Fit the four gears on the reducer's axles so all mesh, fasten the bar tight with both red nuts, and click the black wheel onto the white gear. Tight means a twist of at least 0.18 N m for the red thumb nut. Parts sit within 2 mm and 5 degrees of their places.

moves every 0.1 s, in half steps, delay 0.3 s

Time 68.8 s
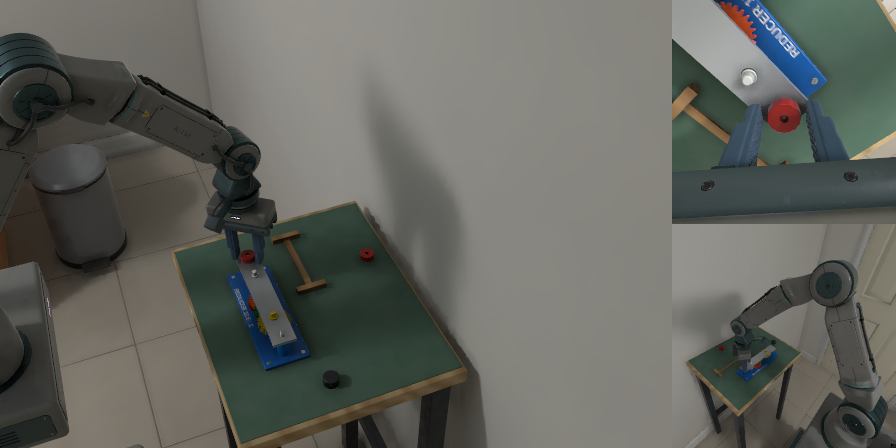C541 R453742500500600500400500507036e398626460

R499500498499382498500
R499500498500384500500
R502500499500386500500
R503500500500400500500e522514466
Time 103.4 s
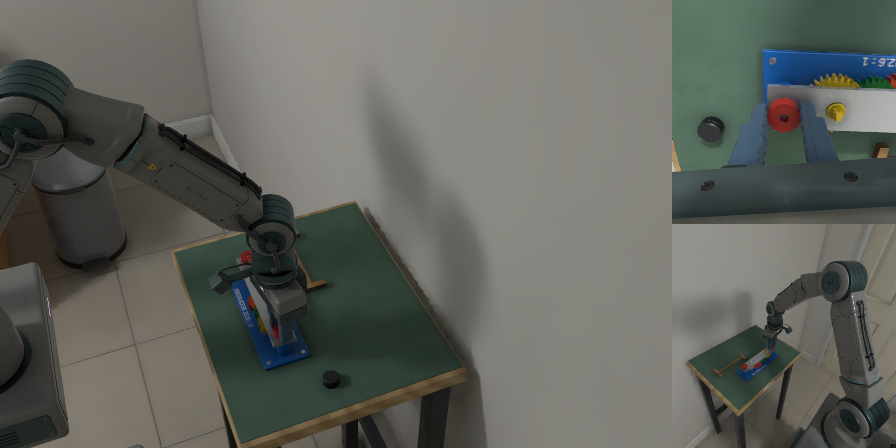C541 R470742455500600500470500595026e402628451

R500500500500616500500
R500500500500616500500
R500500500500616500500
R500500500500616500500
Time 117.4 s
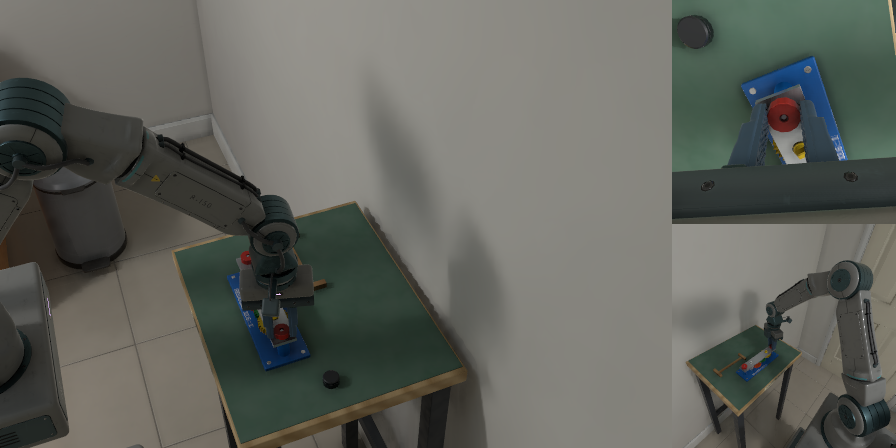C541 R470743455499600500401499513026e403629441

R500500500500616500500
R500500500500616500500
R500500500500616500500
R500500500500616500500
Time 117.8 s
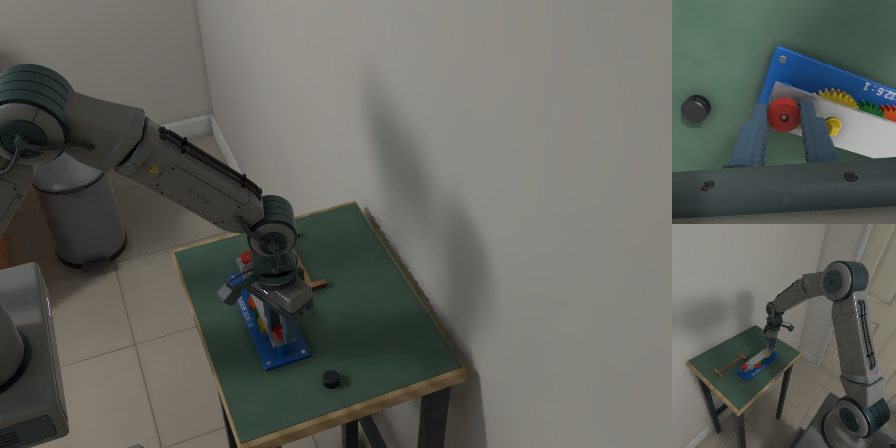C541 R470743455499600500443500582026e403628448

R500500500500616500500
R500500500500616500500
R498502501500616500500
R498502501500616500500
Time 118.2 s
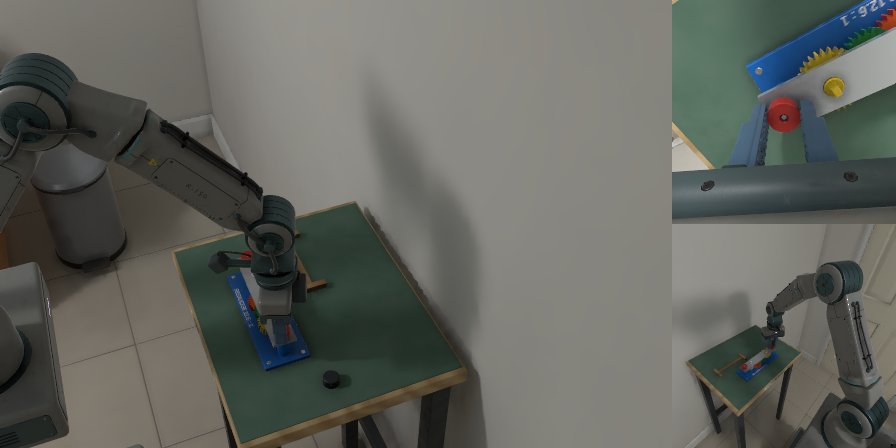C541 R470743455500600500522500598026e402628454

R498502501500616500500
R498502501502618499500
R498502501502618499500
R498502501500616500500
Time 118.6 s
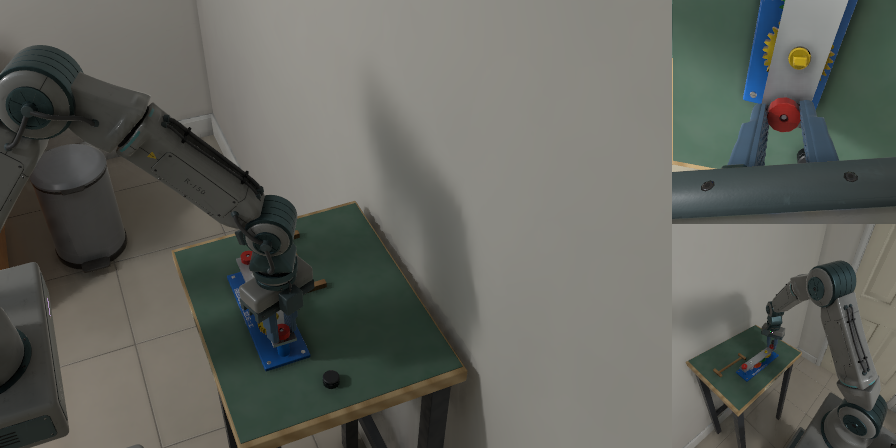C541 R470743455500600500587501549026e402629461

R498502501500616500500
R498502501500616500500
R498502501500616500500
R498502501500614500500
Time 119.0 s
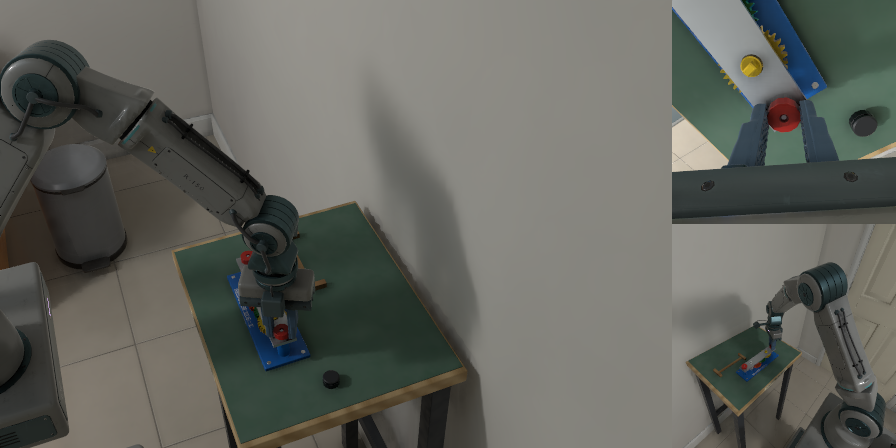C541 R470743455500600500595500468026e401631469

R498502501500602500500
R498502501500584500500
R498502501500556500500
R498502501500532500510
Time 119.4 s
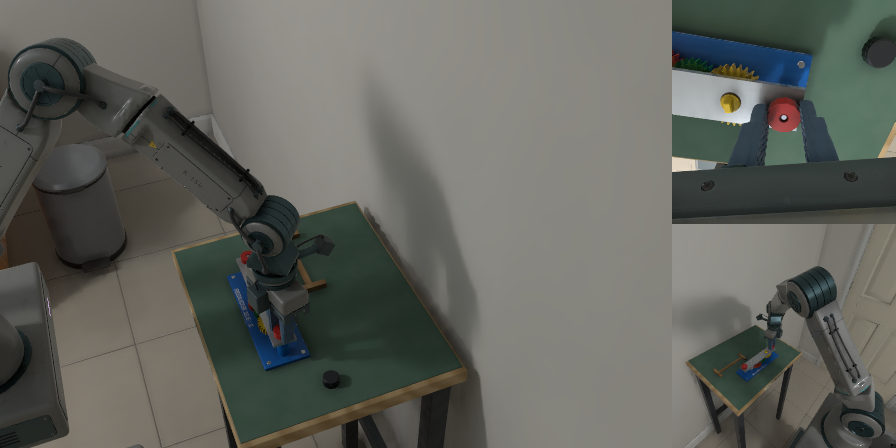C541 R470743455500600500544500410026e401633476

hold
hold
R502500499500500500500
R500500497500492500500
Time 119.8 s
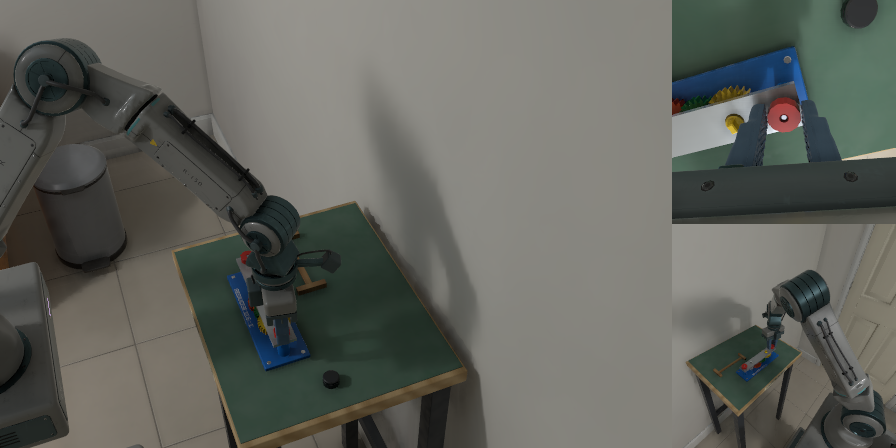C541 R470743456500600500517500401036e401635479

R500500500500454500500
R500500500500414500500
R500500500500392500500
R502498499500386500500
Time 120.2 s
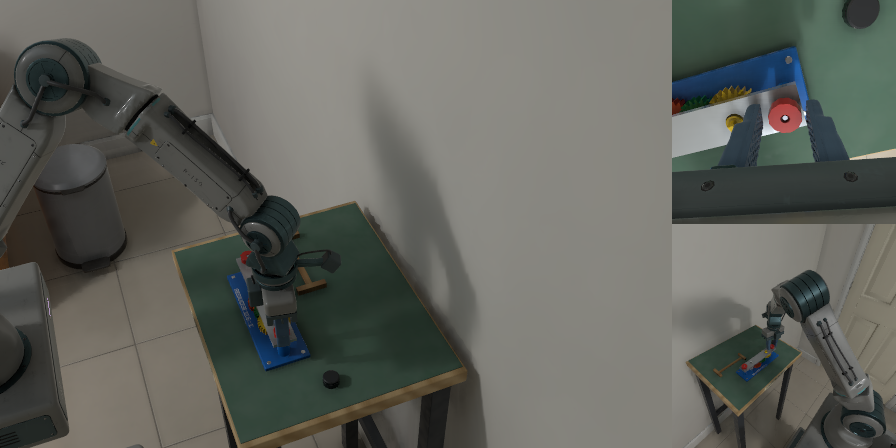C541 R470743455500600500529500404036e401634478

R500498500500384500500
R500498500500386500500
R500500500500386500500
R500500500500386500500
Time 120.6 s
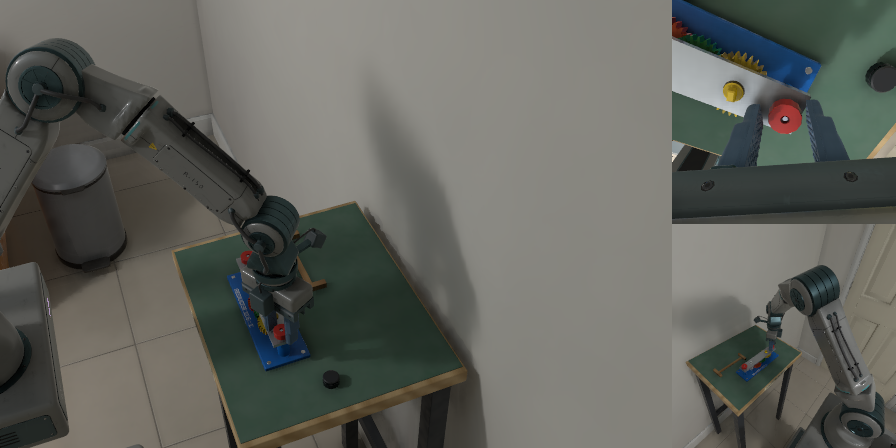C541 R470743455500600500589500454036e401631470

R500500500500386500500
R499500498500386500500
R500500500500386500500
R500498500500386500500
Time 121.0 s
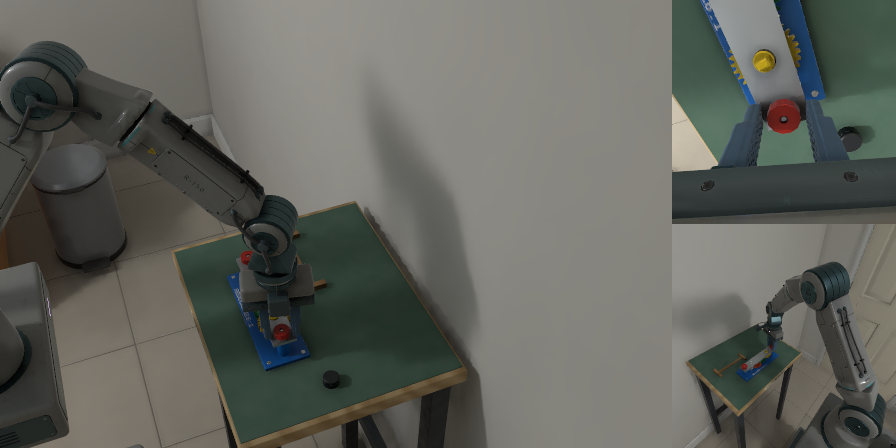C541 R470743455500600500594500533036e402629463

R500500500500386500500
R500500500500386500500
R499500498500386500500
R500500500500386500500
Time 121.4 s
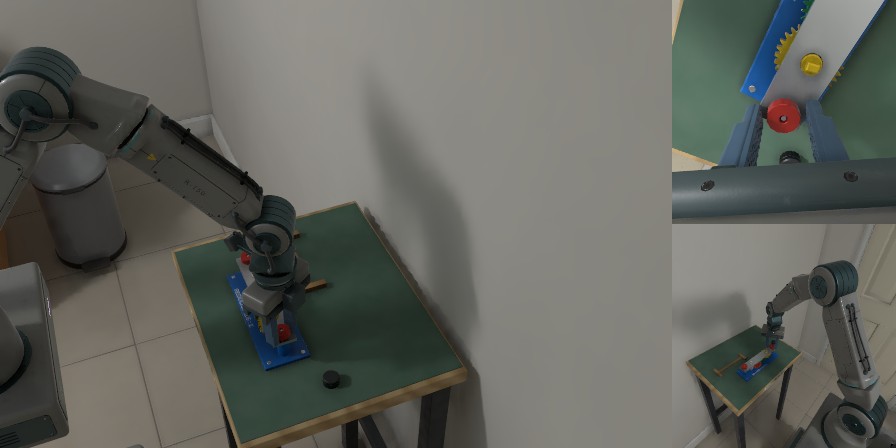C541 R470743455500600500540500592036e402628456

R500500500500386500500
R500500500498388501500
R500500500497388500500
R500500500500386500500
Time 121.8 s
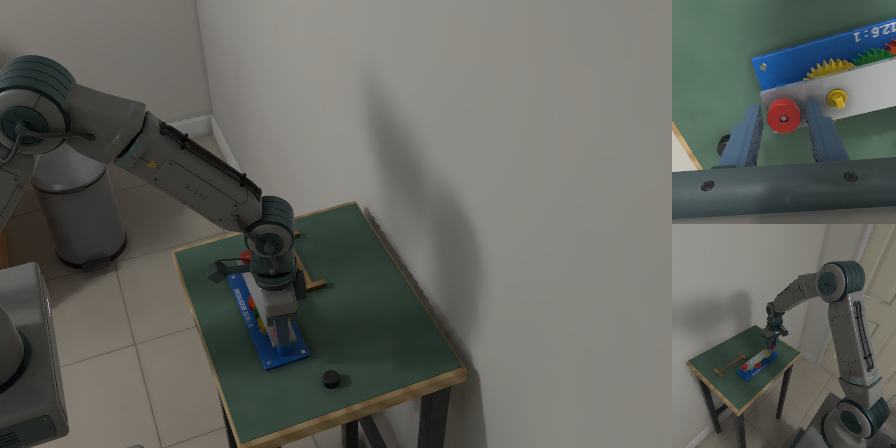C541 R470743455500600500461500592036e403628449

R499500498500386500500
R500500497500386500500
R500500500500386500500
R500500500500388500500
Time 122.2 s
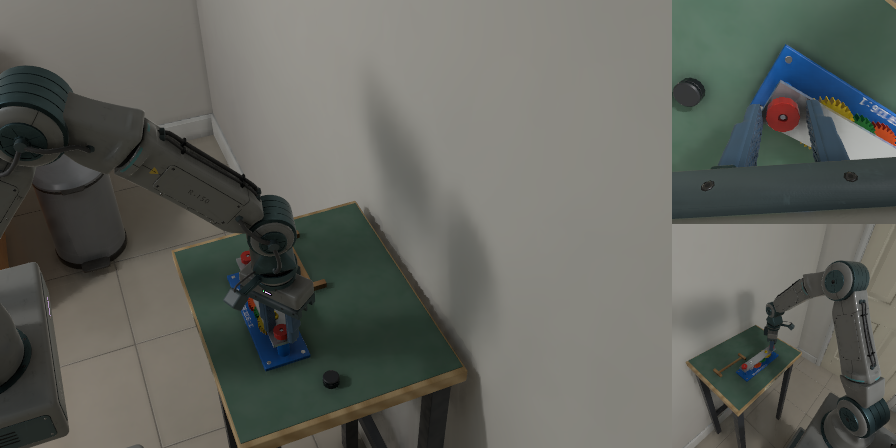C541 R470743455500600500410500544036e403628445

R500500500500400500500
R500500500500418500500
R500500500500444500500
R500500500500468500500
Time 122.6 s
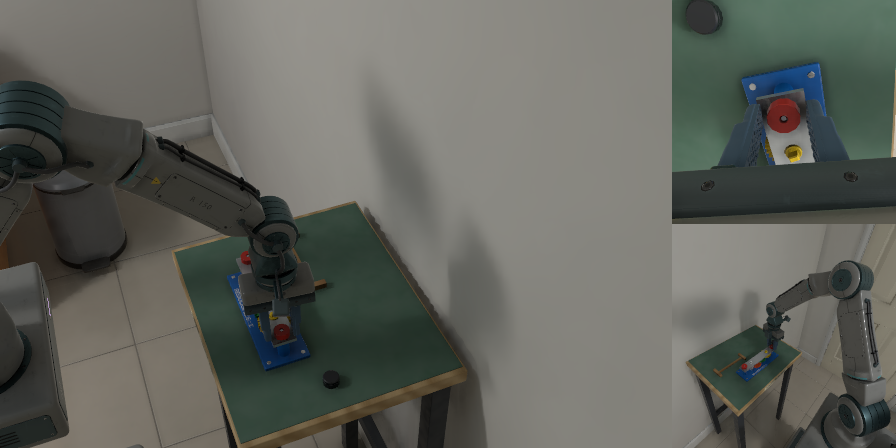C541 R470743455500600500409500458036e404629436

hold
R500500500500496500500
hold
R500500500500500500465
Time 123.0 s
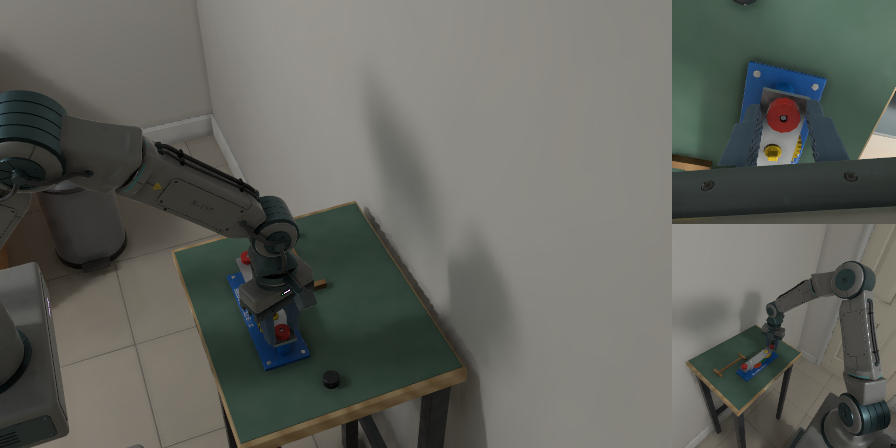C541 R470743455500600500424500435036e404630434

hold
hold
hold
hold
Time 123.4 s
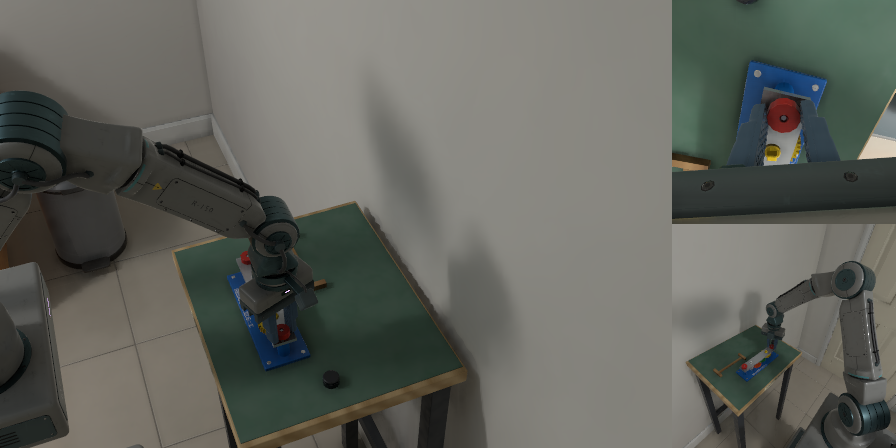C541 R470743455500600500425500434026e404630434

hold
R500500500500546500500
R500500500500590500500
R500500500500612500500
R500500500500614500500
R500500500500614500500
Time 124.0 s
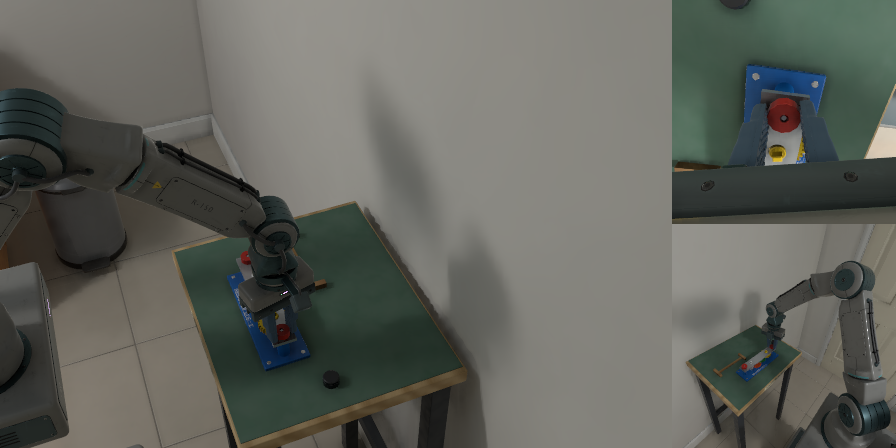C541 R470743455500600500408500460026e404629437

R500500500500612500500
R500500500500612500500
R500500500500614500500
R500500500502614499500
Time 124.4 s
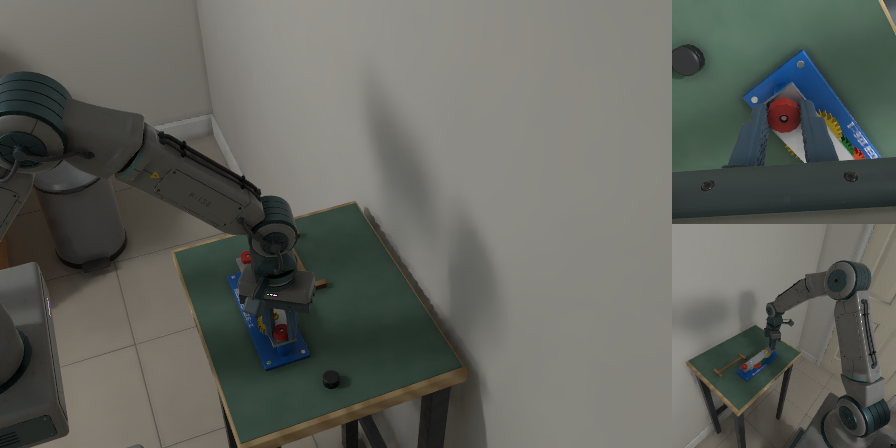C541 R470743455500600500408500539026e403628444

R500500500502612499500
R500500500500612500500
R500500500500614500500
R500500500500614500500
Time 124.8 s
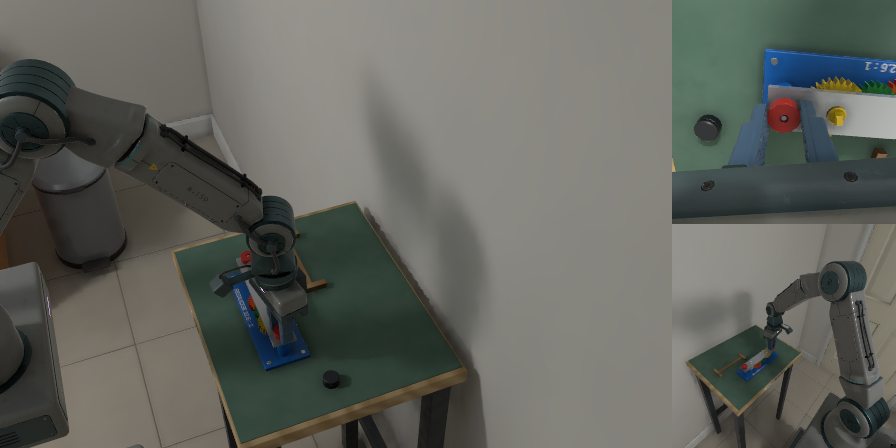C541 R470743455500600500465500594026e403628450

R500500500502612499500
R500500500502612499500
R500500500502614499500
R500500500502614499500
